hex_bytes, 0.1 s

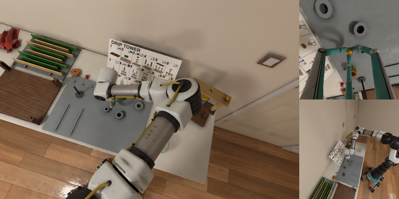R -117 934 355, 0 100 0, -90 0 -43, 15, tips 0 -12 198, 12 6 199, -13 8 199. Base. Camera 1001, 10 92 37, 99 -10 0

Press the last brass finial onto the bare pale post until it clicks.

834782790800800800FF8800800800800800800800800800800800800
